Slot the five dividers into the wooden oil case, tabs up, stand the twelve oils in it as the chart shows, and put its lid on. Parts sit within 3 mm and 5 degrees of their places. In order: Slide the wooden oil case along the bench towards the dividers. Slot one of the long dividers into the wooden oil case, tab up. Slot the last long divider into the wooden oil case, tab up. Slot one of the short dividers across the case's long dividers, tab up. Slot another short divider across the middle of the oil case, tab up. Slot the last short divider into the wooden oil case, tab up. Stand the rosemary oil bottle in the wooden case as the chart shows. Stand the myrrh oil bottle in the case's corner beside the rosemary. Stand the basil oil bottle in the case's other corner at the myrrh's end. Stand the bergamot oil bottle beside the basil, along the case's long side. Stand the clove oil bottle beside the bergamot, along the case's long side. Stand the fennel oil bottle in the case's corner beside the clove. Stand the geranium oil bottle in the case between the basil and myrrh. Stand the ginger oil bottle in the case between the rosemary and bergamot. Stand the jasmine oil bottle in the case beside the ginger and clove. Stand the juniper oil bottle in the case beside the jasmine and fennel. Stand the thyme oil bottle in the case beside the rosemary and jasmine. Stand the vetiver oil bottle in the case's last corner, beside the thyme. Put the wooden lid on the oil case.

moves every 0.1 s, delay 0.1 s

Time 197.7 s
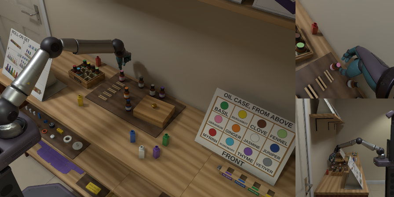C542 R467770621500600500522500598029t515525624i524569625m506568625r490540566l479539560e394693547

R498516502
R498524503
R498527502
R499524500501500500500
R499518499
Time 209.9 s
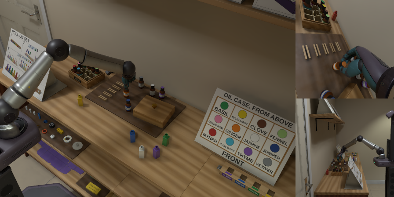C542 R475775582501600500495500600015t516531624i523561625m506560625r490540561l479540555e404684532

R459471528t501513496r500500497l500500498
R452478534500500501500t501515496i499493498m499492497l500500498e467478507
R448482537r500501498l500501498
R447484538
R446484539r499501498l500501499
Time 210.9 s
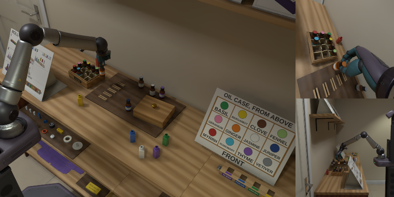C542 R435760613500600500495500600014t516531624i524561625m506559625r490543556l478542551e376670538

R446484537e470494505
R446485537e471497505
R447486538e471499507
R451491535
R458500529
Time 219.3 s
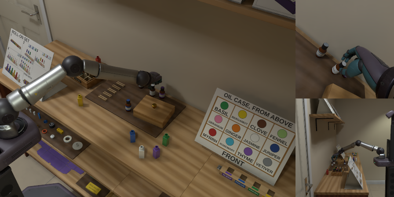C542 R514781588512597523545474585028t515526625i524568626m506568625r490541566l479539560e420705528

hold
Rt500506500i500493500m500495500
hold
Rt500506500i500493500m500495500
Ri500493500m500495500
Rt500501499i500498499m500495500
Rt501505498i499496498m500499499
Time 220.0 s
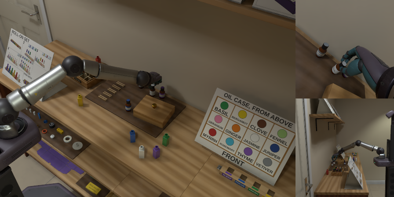C542 R514781588512597523545474585017t515530625i524561627m506562626r490541566l479539560e420705528

Rt501513496i499494497m500497498r500500499l500501498
Rt502520494i498491497m500495497r500500497l500500497
R499492499t502520494i498490497m500493497l501500497
R499481499r500500497l501500497
R491471502500498499500r500500497
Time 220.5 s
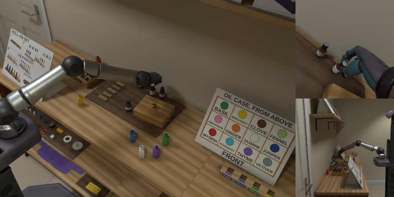C542 R514780588512597523545474585014t514532624i524561626m506562625r490541563l479539557e419704528

R477465507500496499500l500500498
R461466514500494499500r500500497l500500498
R447473519500492500500
R438480522500491500500r500501497l500501498e468460505
R434485523500490500500e468462503
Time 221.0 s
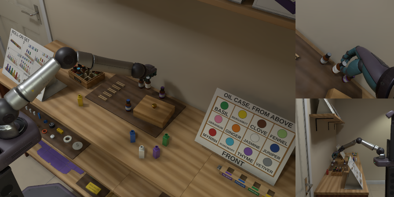C542 R501768593511596524539474588014t514532624i524560626m506562625r490540559l479539554e410689530

R433487524500490500500
R432488524500490501500t503518495r499501498l500501499
R432488524500490501500
R433488523500490501500
R433487524500490500500t503518494r500501499l500501499
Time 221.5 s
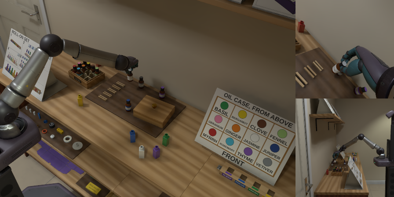C542 R475764603508596525527474593014t514532625i524561626m506562625r490542556l478541552e396676531

R433487524500489500500
R433487524500489500500
R433488523500490500500
R433488523500490500500
R433488523500490500500
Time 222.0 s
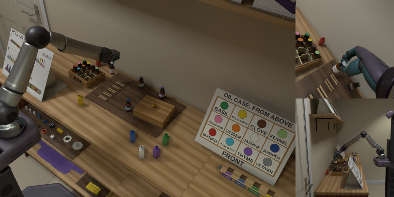C542 R447759614504596526513473596014t515532625i524561626m506562625r490543556l478542551e384668531

R434488523499490500500
R434488524500490500500e477489497
R438493522500490501500
R446501519500491501500
R460509513
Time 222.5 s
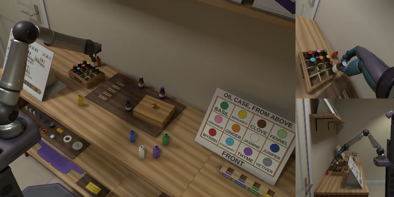C542 R421755624501597526500474597014t515532625i524561626m506562625r490543556l478542551e374663530

R477514507500496500500
R489514502
R497510499
R500505499
hold
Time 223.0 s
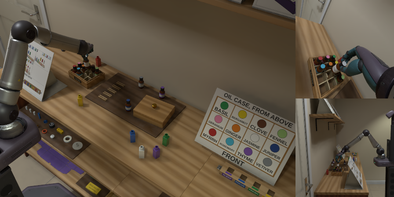C542 R413760627499597526495474596014t515532625i524561626m506562625r490543556l478542551e374665532

R500500499
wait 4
R501499498
hold
hold
R502509498498500500500
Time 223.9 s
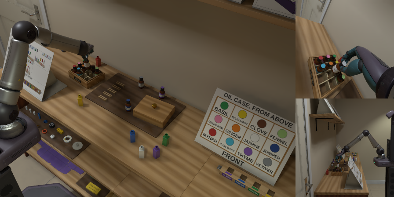C542 R413760627499597526495474596014t515532625i524561626m506562625r490543556l478542551e374665532

R502518498497500500500
R502526498497500500500
R501528498t504518494
R501530498
R500531498
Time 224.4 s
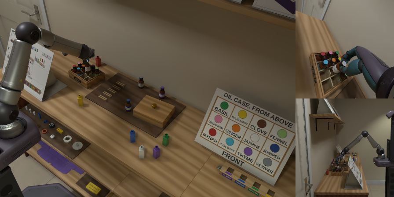C542 R414770627499597523495477597014t515532625i524561626m506562625r490543556l478542551e377669536

R500530498
R500527498
R500520499
R500514499
hold
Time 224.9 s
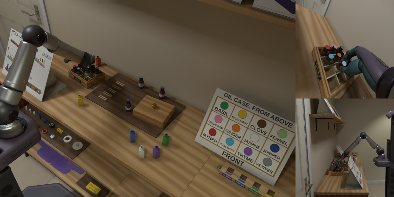C542 R414781627499597523495477597014t516532625i524561626m506562625r490543556l478542551e381674540

hold
hold
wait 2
Rt502513496i498492498m499495498
Rt501505499i499497499m500498499
R500499499t500499500i500501500m500501500
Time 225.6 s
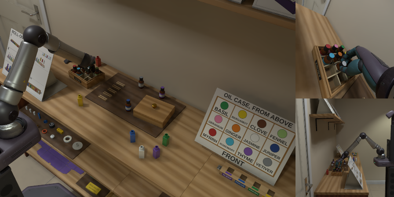C542 R414781627499597523495477597014t516532625i524561626m506562625r490543556l478542551e381674540

R500497498t500497500i500503500m501503500
R500487498t500495500i500505500m500505500
R503476496499500500500t500493499i500507499m500508500r500500503l500498504
R513469485t500495499i500505499m500506500r500499503l500499503
R526470471497500500500t500498499i500502499m500501500r500498507l501498506
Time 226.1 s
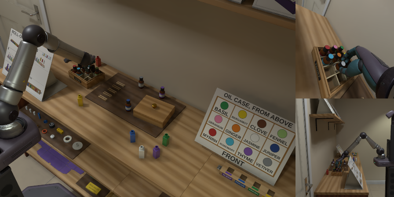C542 R414777626499597522495478597028t515526624i524568626m506569625r490542557l478541553e379671538

R538477459496500500500r500499503l501500503
R546484452496500500500t500501500r500500502l500500503
R548490449495500500500r500500502l500500502
R549493447495500500500
R548493447495500500500r500500502
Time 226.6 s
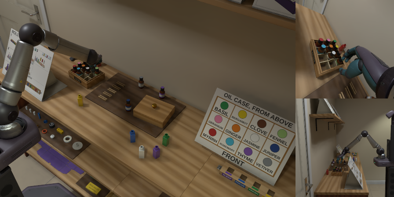C542 R430769610499598517495483598028t515525624i524569625m506569625r490541563l478540558e382667531

R549492447495501500500r500500502l501500501
R549492447495501500500r500500502e520501487
R549493448495500500500
R549493447495500500500r500499501l500499501
R548493448495500500500
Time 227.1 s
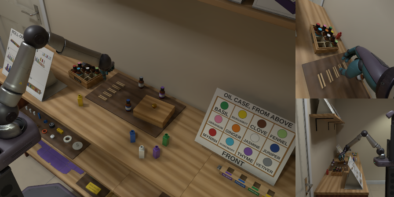C542 R450767588500599511496489599028t515525624i524569625m506569625r490541565l479540559e390668525

R548493447495500499500
R548494447495500499500
R549494447495500500500
R547495449496500500500
R542502455496500500500
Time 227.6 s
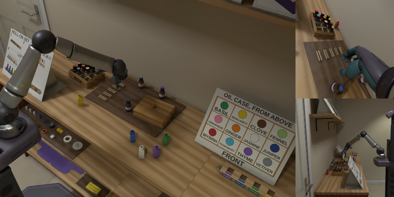C542 R469764566500600504495496600028t515525624i524569625m506569625r490540566l479539560e400672521

R534509462
R522515475498500500500
R511517487
R503513495
R500508499
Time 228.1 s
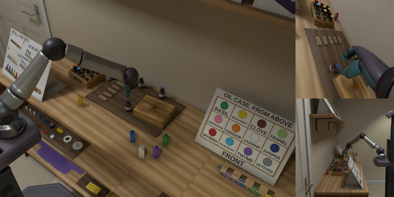C542 R480769554500600501496499600028t515525624i524569625m506569625r490540566l479539560e407678520

hold
hold
hold
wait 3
R498500500
Re500499498
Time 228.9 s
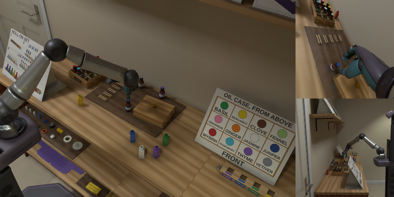C542 R480770554500600501496499600028t515525624i524569625m506569625r490540566l479539560e408678520

hold
R499499500
hold
hold
R498507501
R497515502
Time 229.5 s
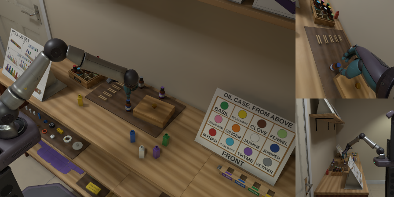C542 R480771555500600501496499600028t515525624i524569625m506569625r490540566l479539560e408678519

R496523503
R497525502499500499500
R498522501
R499517500
R499510499
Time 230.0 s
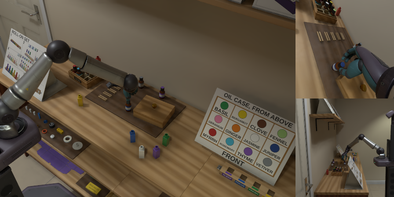C542 R479780556500600500496500600028t515525624i524569625m506569625r490540566l479539560e410681521

hold
R499501499
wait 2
Rt500503500i500497500m500496500
hold
Rt499503500i500496500m500495500
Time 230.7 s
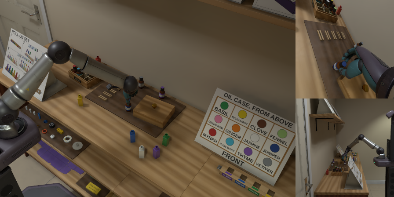C542 R479781555501600500496500600025t516527624i524567625m506567625r490540566l479539560e410682521

Rt499503500i500496500m500495500
Rm500495500
Rt500503500i500496500m500495500
Rt500498500i500496500m500501500
Ri500496500
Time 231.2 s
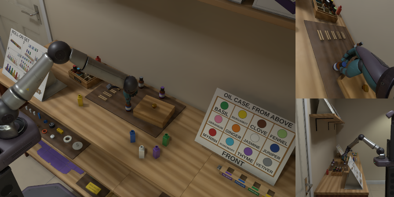C542 R479781556501600500496500600017t515529624i524562625m506561626r490540566l479539560e410682521

Ri500496500
Rt501504500i499500500m500497500
Rt501509498i499499499m500494498r500501498l500501498
Rr500500497l501500497
R499494499t500508498i499496498r500500497l501501497
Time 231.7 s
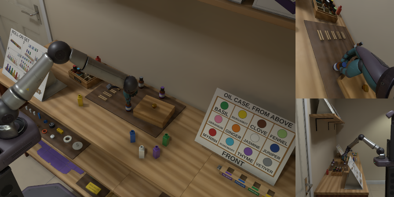C542 R479781555501600500496500600016t515530624i524560625m507561625r490540565l478539559e410682521

R499483500t500508498i499495499m499495498r500500497l501501497
R495472505t500510498i499495499m499494498r500500497
R487465514r500500497l500500498
R476466525t501512497i499494498m500493498r500500497l500500498
R466471535t501514496i499493498m500493497l500500498e470478507
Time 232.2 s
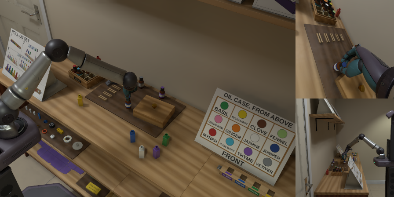C542 R478773558501600500496500600014t515530624i523559625m506560625r490540560l479540555e405677522

R459478543t501516495i499493497m500492496r500501497l500501498e468479509
R455482547l500501498
R454484548t501517495i499492497m500491496
R454485548r499501499l500501499
R454486548501500501500
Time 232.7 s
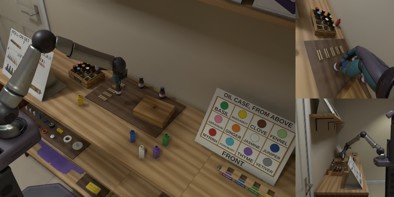C542 R461765576501600500496500600014t515531624i524558625m506560625r490541557l478541552e391669526

R455486548
R455486547i498493498r500502499l500500499
R455485547
R455485547
R454485548
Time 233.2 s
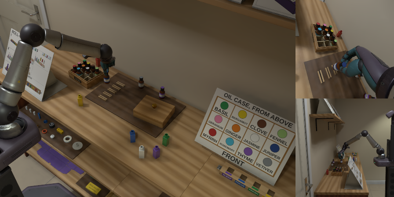C542 R444759596500600500496500600014t515531624i524559625m507560625r490543556l478542551e379666531

R455486548e475498510
R455487548e476500511
R459492543e480503512
R465500537e484506513
R474509526
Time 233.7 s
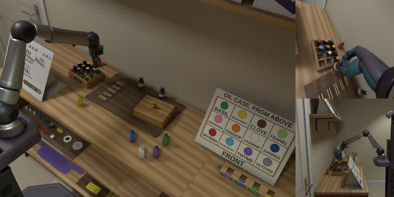C542 R426755616500600500496500600014t515531624i524559625m507560625r490543556l478542551e370666536

R485514515
R494513505
R498509500
hold
hold
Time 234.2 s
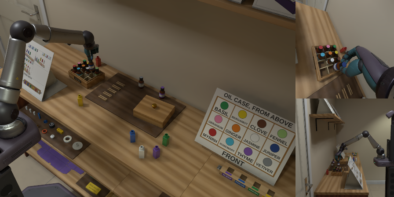C542 R421759621500600500496500600014t515531624i524559625m507560625r490543556l478542551e369668538

R500500499t500517495
hold
hold
hold
hold
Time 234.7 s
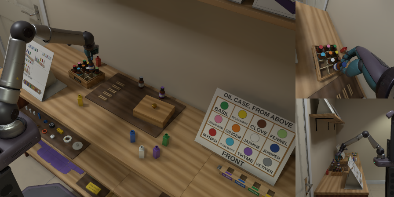C542 R421760621500600500496500600014t514531624i524559625m507560625r490543556l478542551e370668539

hold
R501499497
hold
R501498497500501500500
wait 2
R500499499
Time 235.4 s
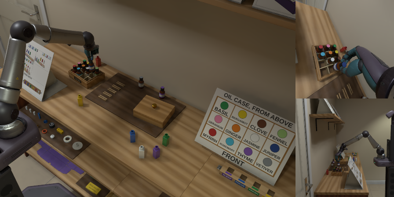C542 R421760621500600500496500600014t514531624i524559625m507560625r490543556l478542551e369668538

hold
R500505499
R500516500499500499500
R500525500498500499500
R500529501
R500529500
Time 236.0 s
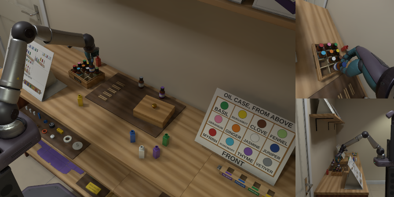C542 R421766622501600498496502600014t514531624i524559625m507560625r490543556l478542551e370671541

R500531499
R500530498
R500529498
R500523498
R501517498
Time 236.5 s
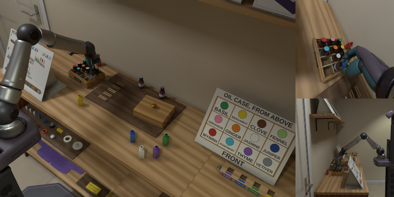C542 R421778622501600498496502600014t514531624i524559625m507560625r490543556l478542551e373675545

R500510498e507505502
hold
hold
hold
hold
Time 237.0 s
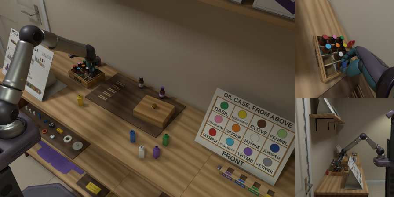C542 R421781621501600498496502600015t514530624i524559625m506561626r490543556l478542551e375676545

Rt500509498i500497499m499495498
R501499499t501500500i500499500m500499500
R500498499t500498500i500502500m500502500
R500496499t500496500i500504500m501504500
R500486498t500494500i500509500m500508500r500499502l500499501
R504476497500501500500i500508500m500507500r500496504l501498505
R519470491501505500500t501499500m500504500r500499505l501499504
R537471485503510499500r500499503l501498504
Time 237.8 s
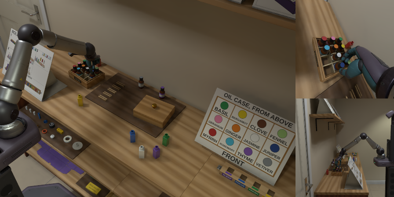C542 R423775621501600498498502600030t515524625i524568625m507569626r490541559l478540554e373674543

R553478478504515498500r500501504l501499504
R562486475505517498500l500499504
R566491473505519498500r500501503e522501491
R568493473505519497500r500500502e524503492
R567493473505520497500e524505493
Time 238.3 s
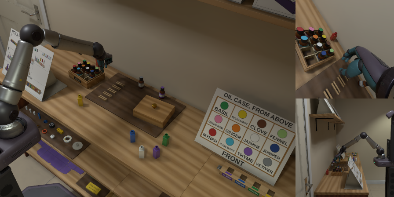C542 R446769612504600504521495598029t515525624i524569625m507569626r490542564l478539559e380673539

R567493473505520497500r500499501l501500501
R567494473505520497500r500499501
R567494472505520497500
R567494473505520497500
R567494473505520497500
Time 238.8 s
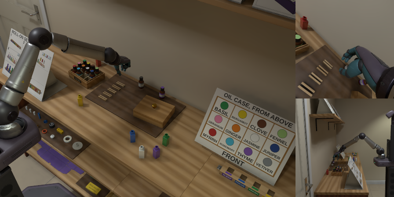C542 R474767601509599509547488588029t515525624i524569625m507569626r490540566l479539560e389677538

R567494473505520497500
R566494473505519497500e527520498
R566494473506519497500
R567494473506519497500
R567495473505520497500
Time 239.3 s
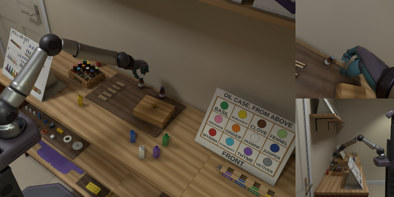C542 R501765590516598513568480571029t515525624i524569625m507569626r490540566l479539560e399685537

R565496474505519497500
R557502477504517497500
R547510481504514498500
R530515488
R515517494
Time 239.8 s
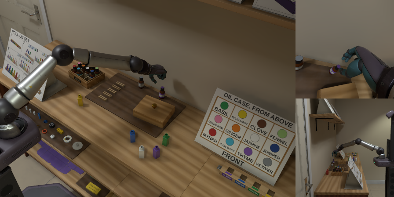C542 R524767581521597514581475553029t515525624i524569625m507569626r490540566l479539560e410699537

R505513497501502499500
R500508499
hold
R499501499
hold
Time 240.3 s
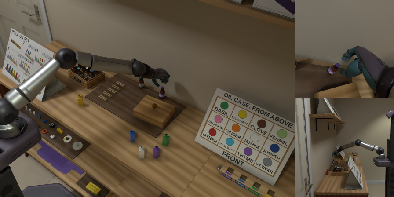C542 R525770581522597514582474551029t515525624i524569625m507569626r490540566l479539560e411701537

hold
hold
hold
hold
R498499500
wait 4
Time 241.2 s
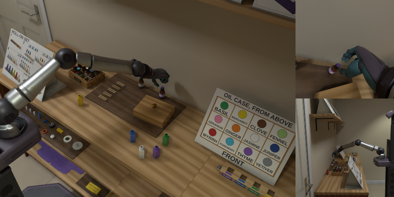C542 R525770581522597514582474551029t515525624i524569625m507569626r490540566l479539560e411701537

R503505504
R506511508
R506520508
R504525504
R501524501
R500519499
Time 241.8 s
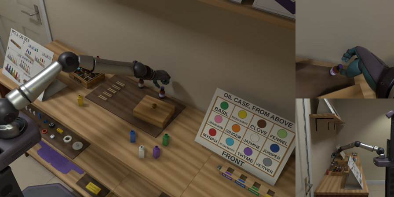C542 R527777583522597514582474551029t515525624i524569625m507569626r490540566l479539560e413708538

hold
hold
R499501499
hold
hold
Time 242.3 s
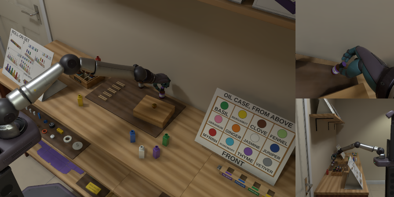C542 R527781583522597514582474551029t515525624i524569625m507569626r490540566l479539560e414710538

hold
Rt500505500i500496500m500494500
hold
Rt500505500i500496500m500494500
Rt500505500i500495500m500494500
Rt500500499m500499499
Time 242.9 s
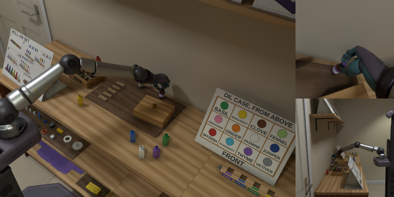C542 R527781583522597514582474551019t515530625i524564625m507563626r490540566l479539560e414710538

Ri500495500
Rt500499500i500495500
Ri500495500
Rt500506499i499499499m499497499l500500499
Rt501512497i499498499m499495499r500500497l500500497
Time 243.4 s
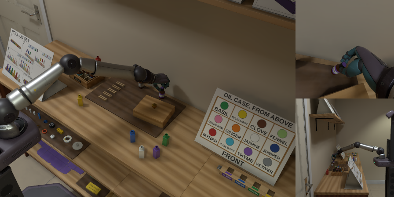C542 R527781583522597514582474551018t515528625i524559626m507562625r490540566l479539560e414710538

R499494499t501509498i499499499m500497499l501500497
R499483499t501509498i499496499m500496499r500500497e498492498
R492472502500498500500t501510497i499495498m500495498r500500497l501501497
R478465505500495500500t501511497
R462466510500491500500t501512497i499494498m500493498r500500497l500500498
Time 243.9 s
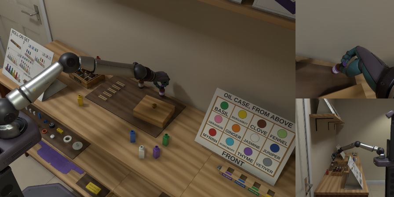C542 R525774584522597514581474553015t515530624i524559625m506562625r490540561l479540555e412704538

R448474514500488500500t501513496r500501497l500500498
R439482517500485500500t501515496i499493498l500500498
R435487517499484500500t501517495i499492498m499492497r500501498l500501498e475453488
R433489518499483500500r500501498e476457485
R432489518500483500500i498492497m499491496l500501499e477461485
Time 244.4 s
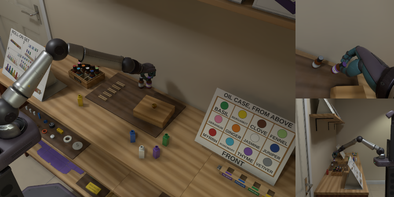C542 R502766591519597518569474567014t515531624i524558625m506561625r490542557l479540552e401684534

R432490518500483500500m500491496r499501499l500501499
R432490518500483501500
R433490518500483501500
R433490517500483501500
R433490517500483501500
